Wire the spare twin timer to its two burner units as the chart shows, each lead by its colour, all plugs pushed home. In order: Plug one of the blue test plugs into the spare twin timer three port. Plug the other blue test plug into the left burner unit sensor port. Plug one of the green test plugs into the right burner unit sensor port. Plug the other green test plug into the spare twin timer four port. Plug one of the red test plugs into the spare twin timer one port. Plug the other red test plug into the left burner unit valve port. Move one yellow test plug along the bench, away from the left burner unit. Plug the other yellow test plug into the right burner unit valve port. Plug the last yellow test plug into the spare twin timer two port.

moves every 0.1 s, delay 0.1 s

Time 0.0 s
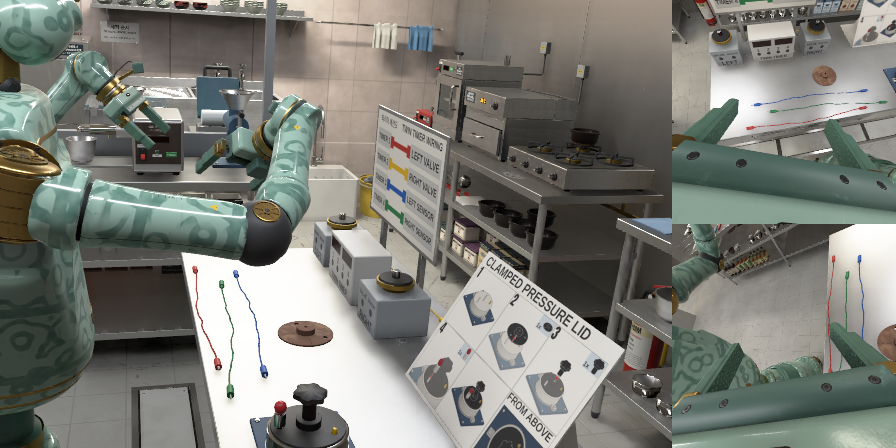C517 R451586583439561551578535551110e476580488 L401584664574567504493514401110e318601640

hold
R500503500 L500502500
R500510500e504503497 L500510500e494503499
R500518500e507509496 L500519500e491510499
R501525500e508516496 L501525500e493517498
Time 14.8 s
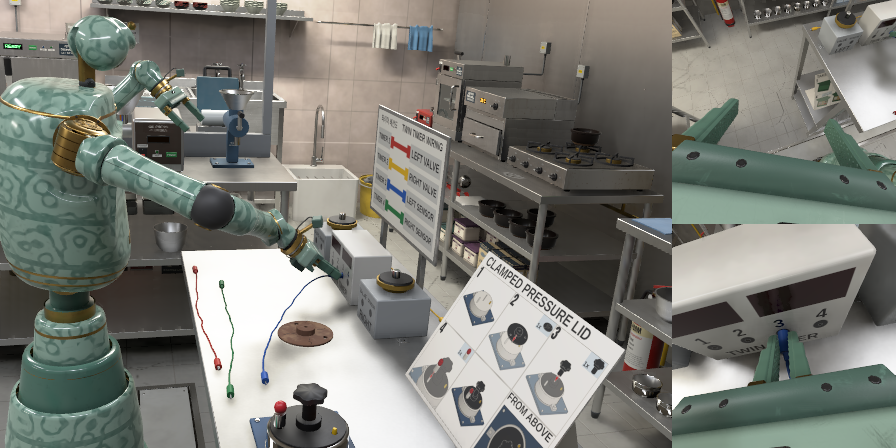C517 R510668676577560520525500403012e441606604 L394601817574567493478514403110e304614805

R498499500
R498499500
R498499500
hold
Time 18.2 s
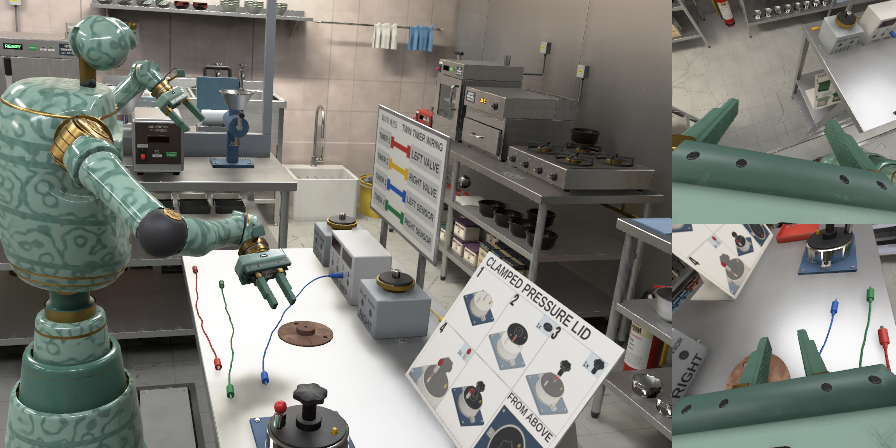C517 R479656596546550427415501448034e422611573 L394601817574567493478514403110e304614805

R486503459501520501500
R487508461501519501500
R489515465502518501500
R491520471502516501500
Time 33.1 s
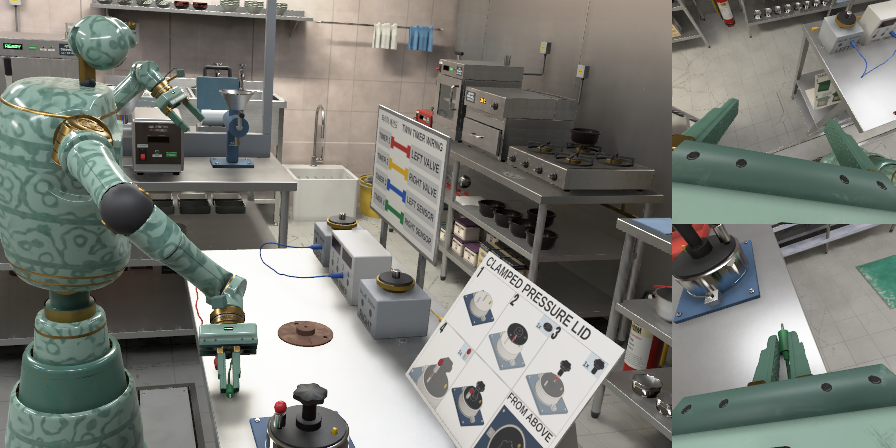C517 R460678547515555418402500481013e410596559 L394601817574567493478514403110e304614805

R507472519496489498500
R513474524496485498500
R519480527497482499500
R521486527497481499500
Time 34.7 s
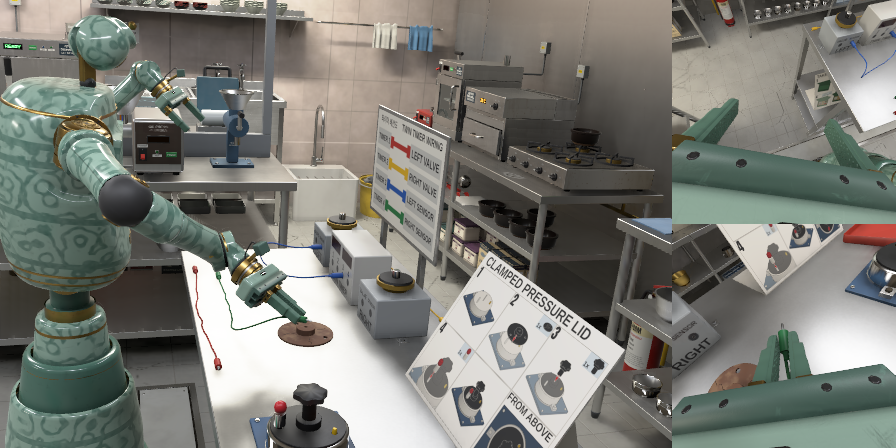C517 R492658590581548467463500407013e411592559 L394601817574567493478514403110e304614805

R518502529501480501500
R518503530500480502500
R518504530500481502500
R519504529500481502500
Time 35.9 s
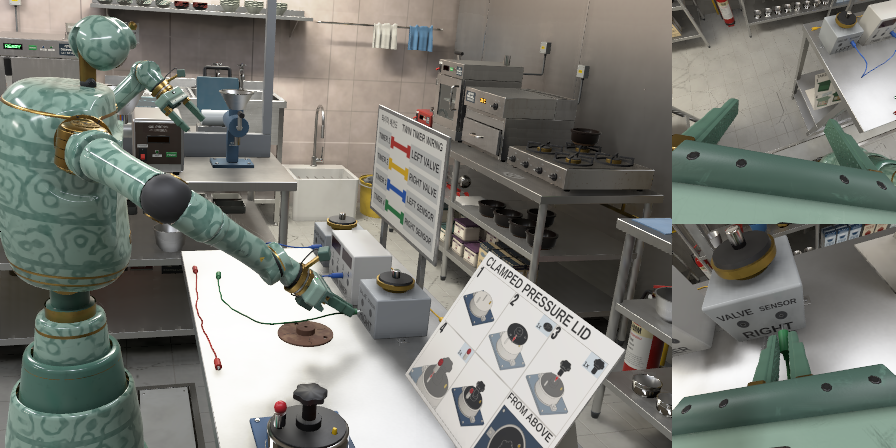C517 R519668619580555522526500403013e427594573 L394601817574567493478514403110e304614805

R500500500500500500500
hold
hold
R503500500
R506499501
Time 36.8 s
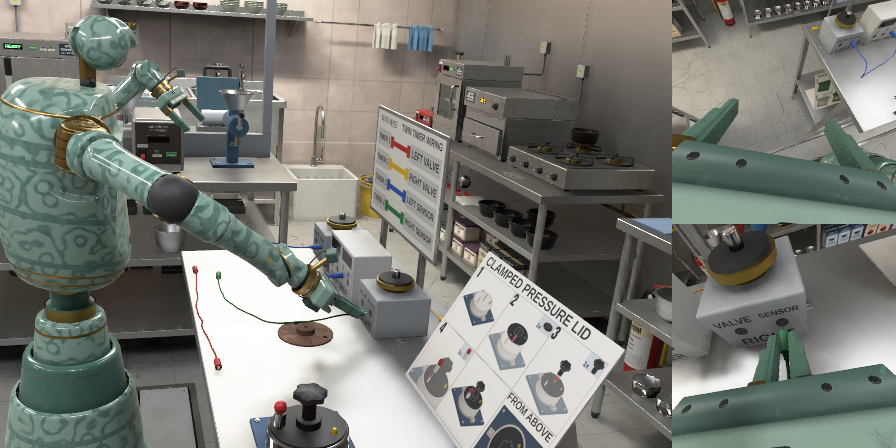C517 R522668619580556522526500403013e429594575 L394601817574567493478514403110e304614805

R508499503
R510498502
R510498502
R509498502
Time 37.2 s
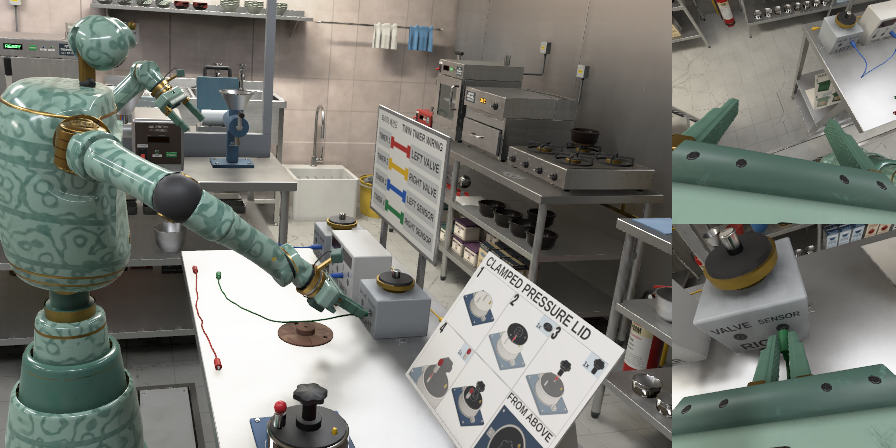C517 R524668620580556522527501404013e430594577 L394601817574567493478514403110e304614805

R509498502
hold
R506498501500501499500
hold
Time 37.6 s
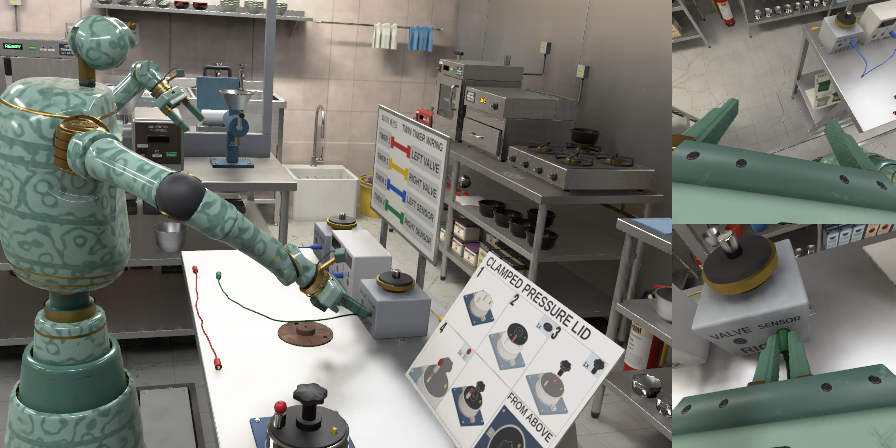C517 R525668620579557522526501404013e431594578 L394601817574567493478514403110e304614805

hold
R501499500
R498499499
hold
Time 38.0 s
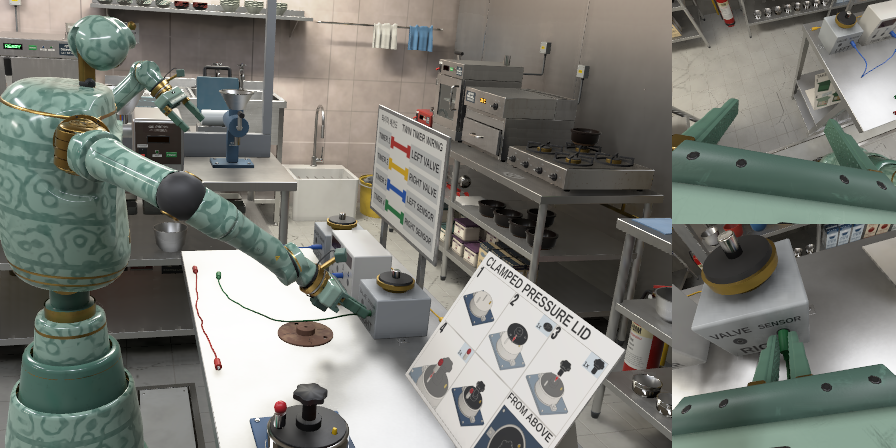C517 R525668620580556522526500403013e431594578 L394601817574567493478514403110e304614805

hold
hold
hold
R498499499500500500521
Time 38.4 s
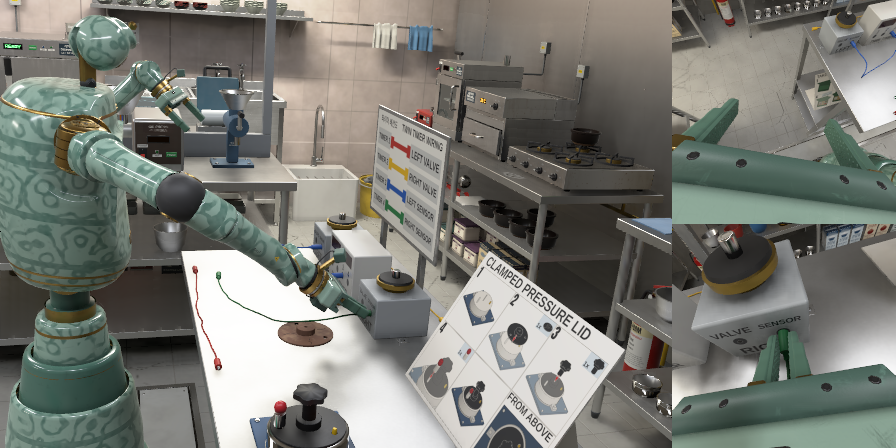C517 R525668620580556522526500403013e431594578 L394601817574567493478514403110e304614805

hold
hold
hold
hold
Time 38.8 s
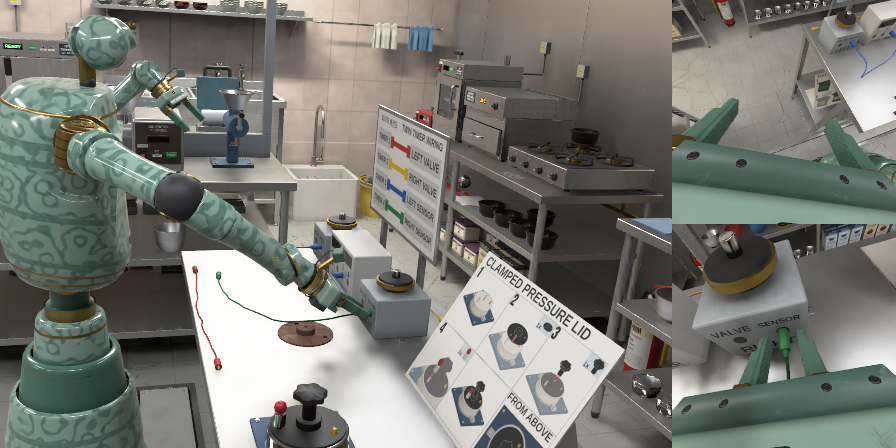C517 R525668620580556522526500403034e430594577 L394601817574567493478514403110e304614805

R500499500
hold
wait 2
R493490499500499498500
R484480498501498496500
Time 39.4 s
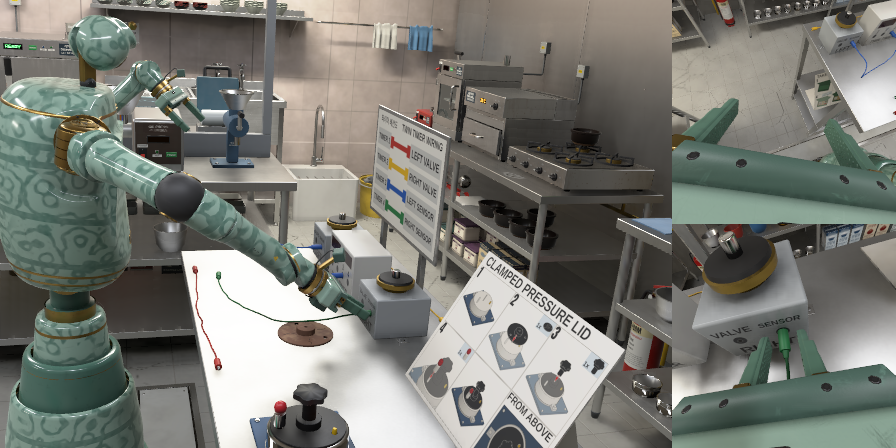C517 R524666620580556522526500404034e430594576 L395601817573567493478514403110e304614805

R474477504502494496500e481490476
R467481513502489496500e480492477
R463489521501484497500
R461495525500481499500
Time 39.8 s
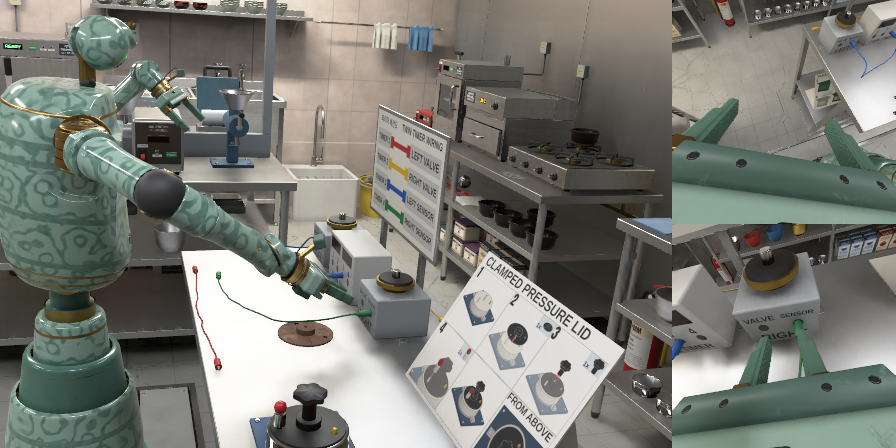C517 R511659625579551534539500408034e421591567 L394601817574567493478514403110e304614805

R461498527500480499500
R461498528501481499500
R460498527501481500500
R459498527500480500500
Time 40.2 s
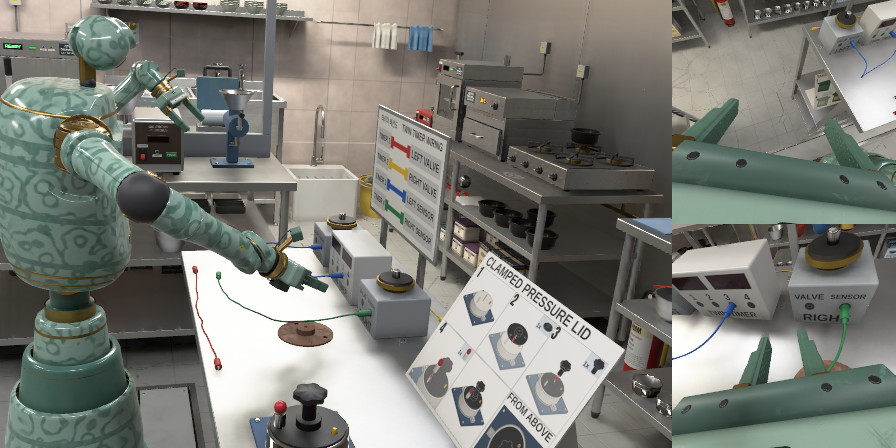C517 R495658636568550554562500422034e416591562 L394601817574567493478514403110e304614805

R459498527500480500500
R459498526500480500500
R459498526500480500500
R459499525499480501500
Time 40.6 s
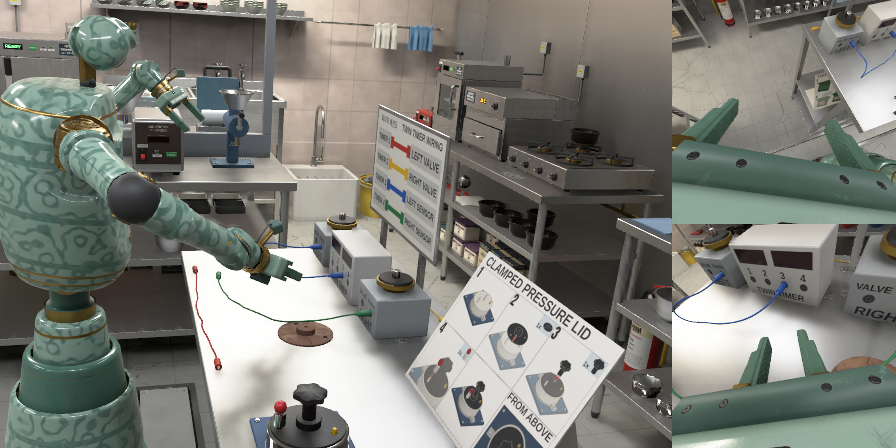C517 R479657648550550571582499442034e413591560 L394601817574567493478514403110e304614805

R459499525499480501500
R459498525499480501500
R458499525498481501500
R458499524498481501500
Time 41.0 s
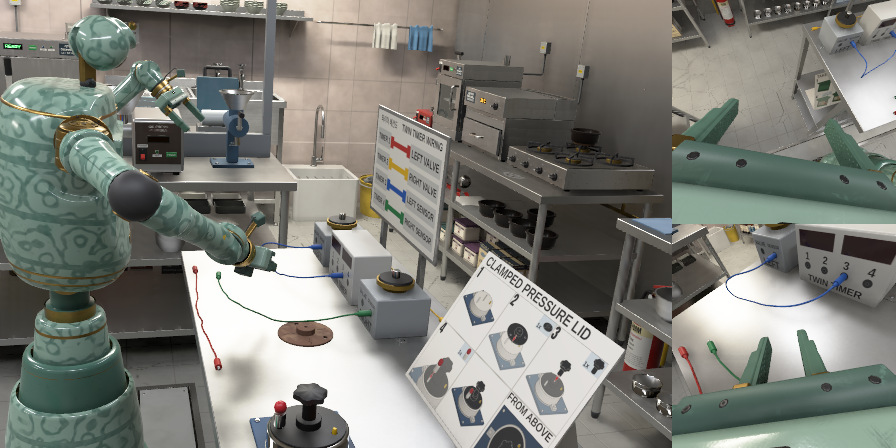C517 R462657658529552581594500466034e415589561 L394601817574567493478514403110e304614805

R459499524498481501500
R459500523498480501500
R460503523497480500500
R462507523497481500500
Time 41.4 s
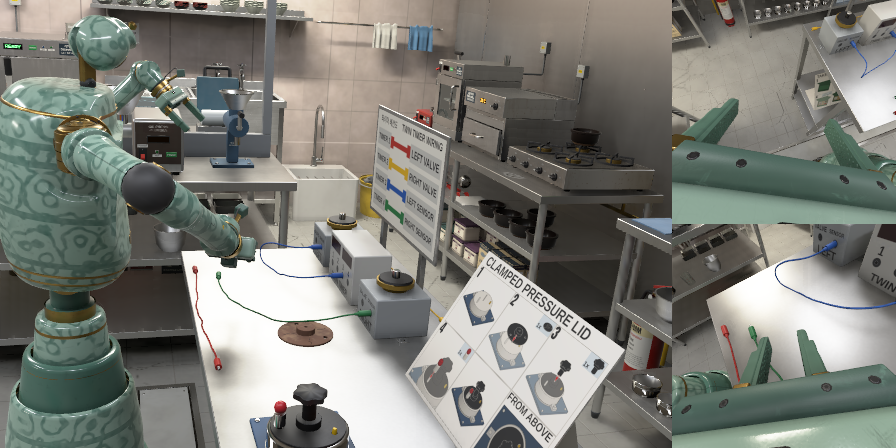C517 R446657669506554584600500494034e421587566 L394601817574567493478514403110e304614805

R467514521497483500500
R475521518497486500500
R485522512497490500500
R492518507498494500500
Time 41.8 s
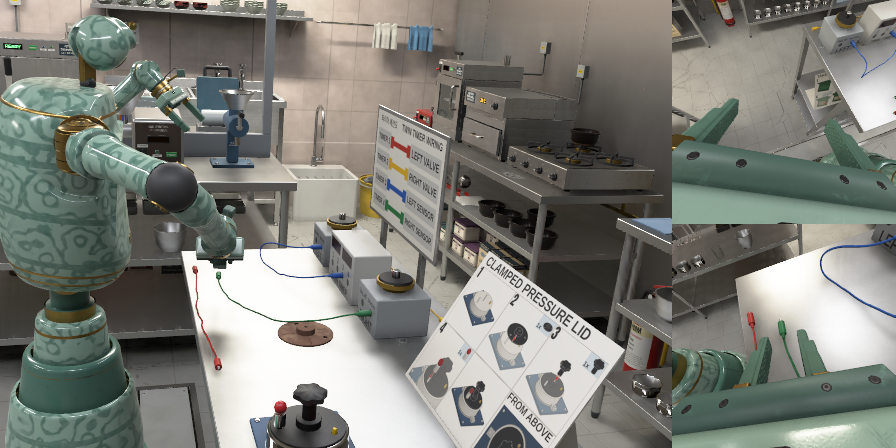C517 R435664677489558581599500514034e429590575 L394601817573567493478514403110e304614805

R497510503
hold
R500500500
hold
R500501501
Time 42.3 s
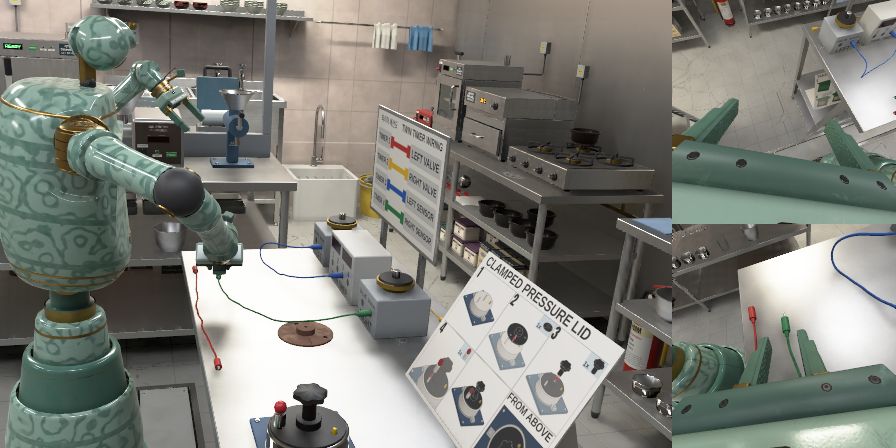C517 R434667678487559580599500516034e430591577 L394601817574567493478514403110e304614805

R498505509
R497509518500501500500
R496513524
R496515524499501500500
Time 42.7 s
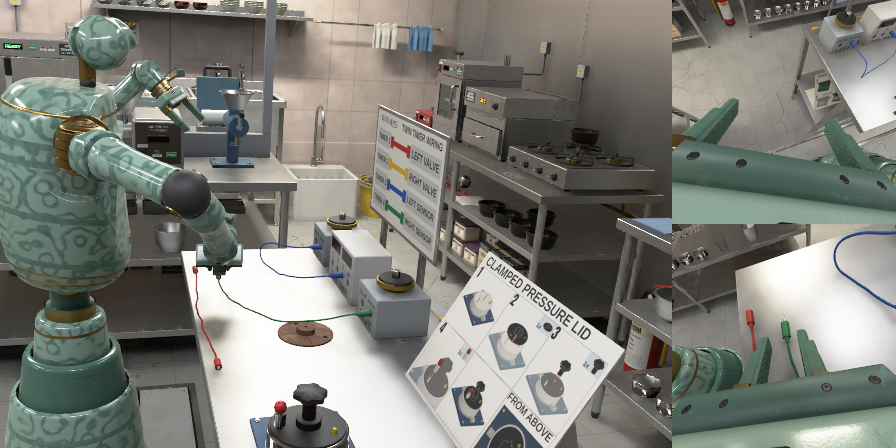C517 R434671684487559580599500516034e434594583 L394601817574567493478514403110e304614805

R496515519
R498515513500501500500
R498513507
R499510504
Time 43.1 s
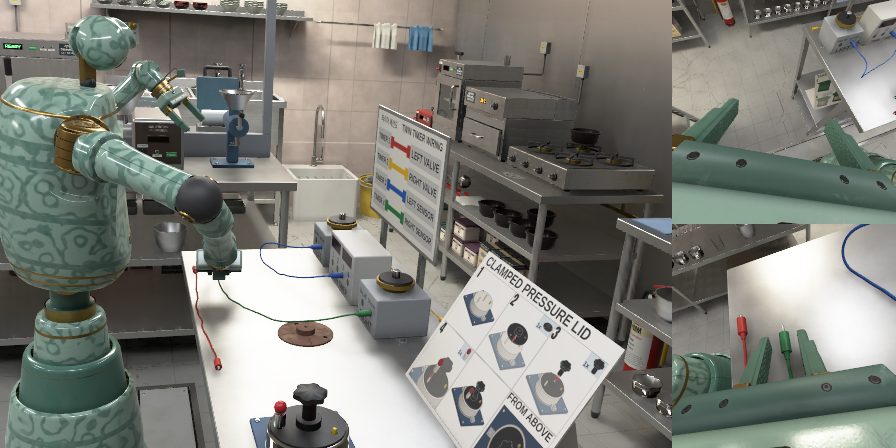C517 R432677691488559580599500515034e437599590 L394601817574567493478514403110e304614805

R500506502
R500502501
hold
hold
R500501500500500499466
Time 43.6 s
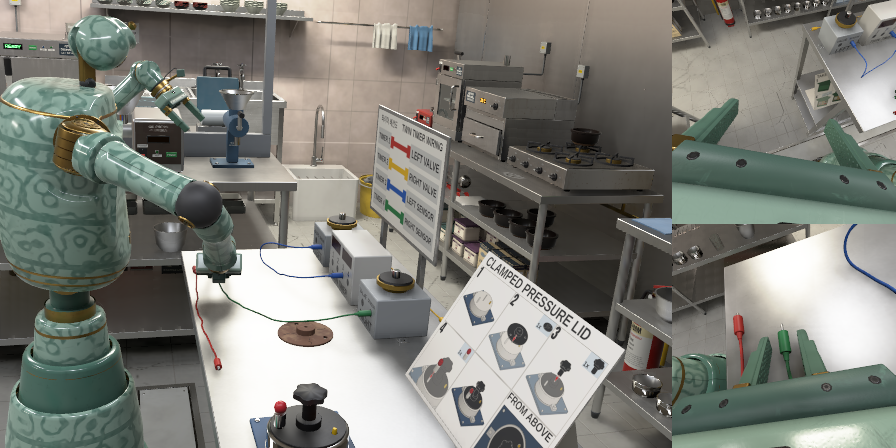C517 R432678691488559580599500515034e437601590 L394601817574567493478514403110e304614805

hold
hold
hold
hold
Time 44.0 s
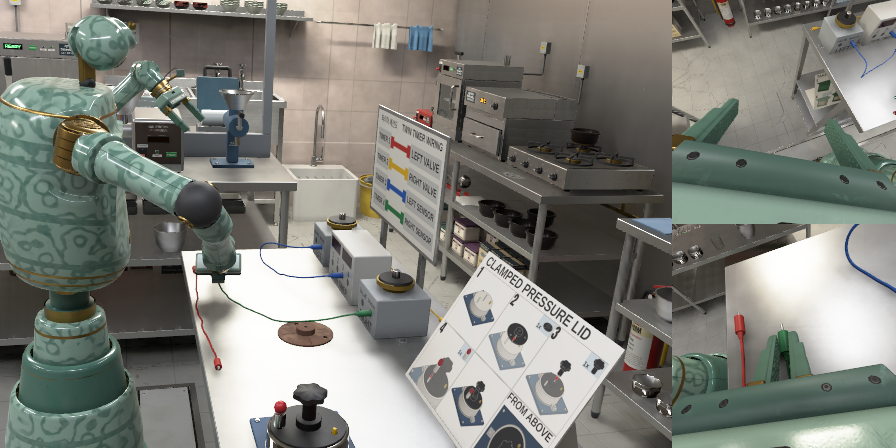C517 R432678691488559580599500515013e437601590 L394601817574567493478514403110e304614805

hold
R504489495502504500500
R508477490504507500500
R516471487504512500500
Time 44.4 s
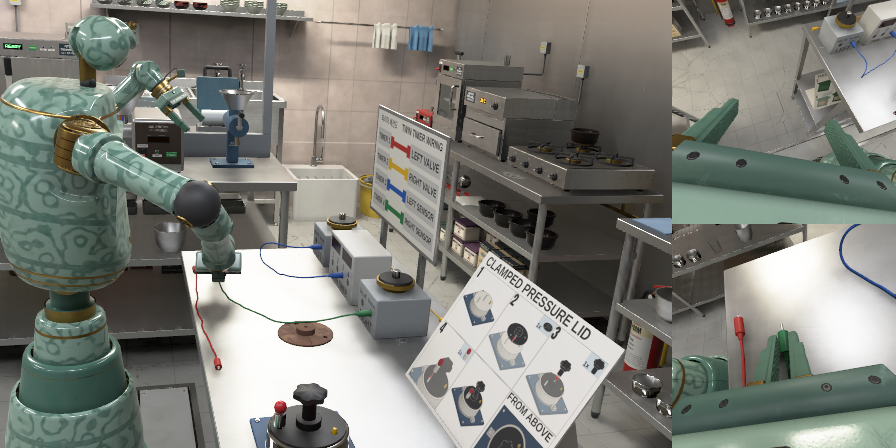C517 R434674689492557582600500510013e435599586 L395601818574567493478514403110e304614805

R524473486504516500500
R530478488503519501500
R532483489503520500500
R534486489502520500500
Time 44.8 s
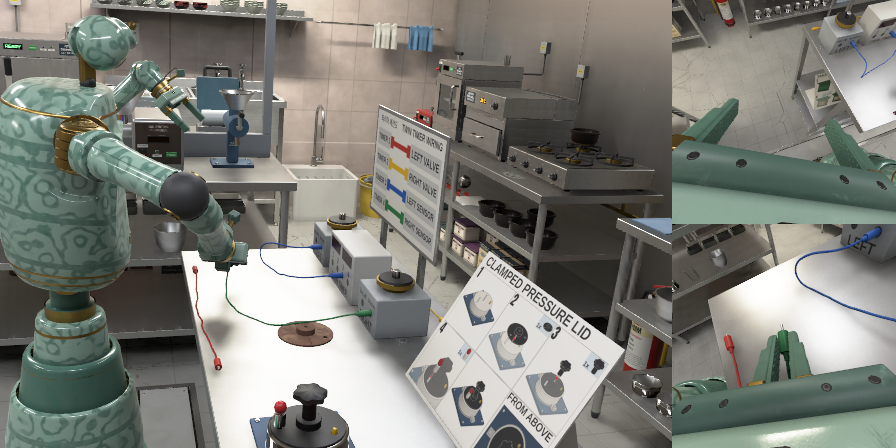C517 R445665683513553584599500484013e432593579 L394601817574567493478514403110e304614805

R534487489502520500500
R533488488501520499500e497494495
R533490488501520499500
R533492488500520500500
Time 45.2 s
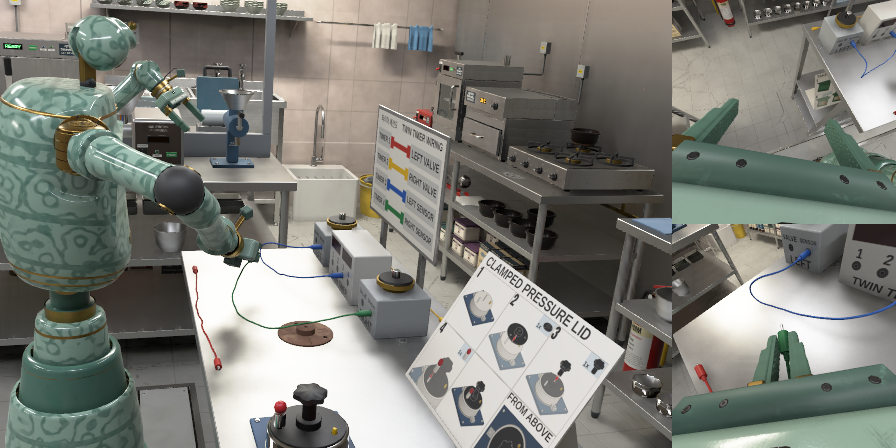C517 R459660678537551577590500457013e430590576 L394601817574567493478514403110e304614805

R534494488500520500500
R533496487500520500500
R532498487499520500500
R532500487499520501500
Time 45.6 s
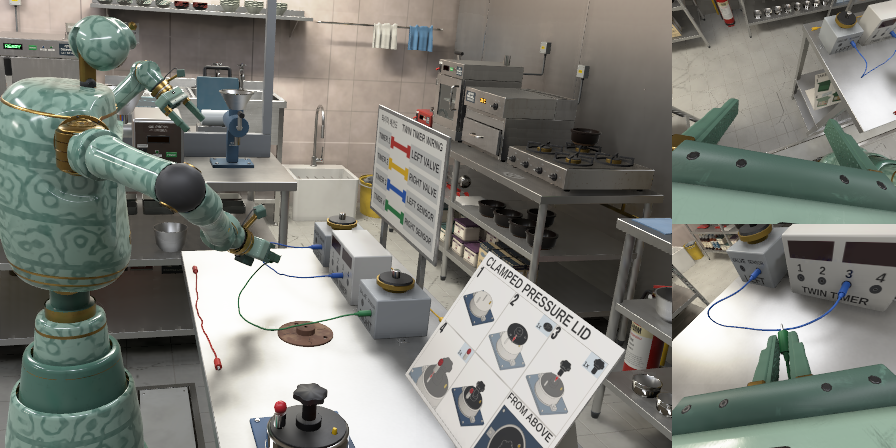C517 R473658672557552563574500433013e431589578 L394601817574567493478514403110e304614805

R533502487499520501500
R532504486499520501500
R532505486499520502500
R533506487499520502500
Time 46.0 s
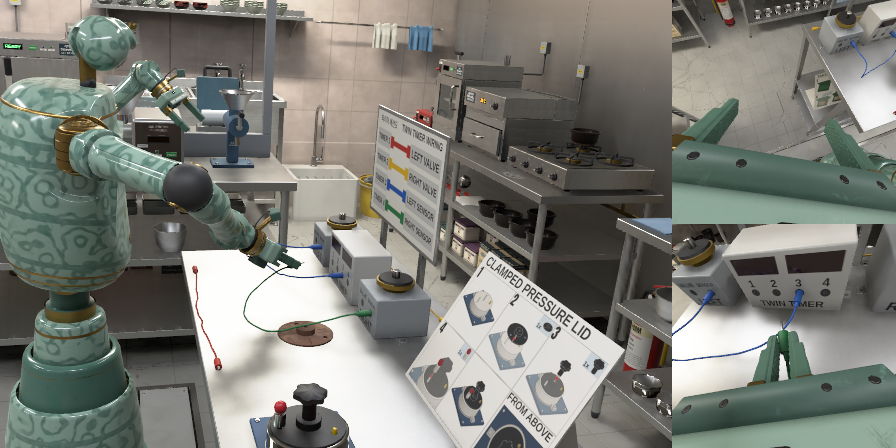C517 R487660666572554544552501415013e434590582 L394601817574567493478514403110e304614805

R534508488498519502500
R535511492498517503500
R534514498499513503500
R528514502499509502500
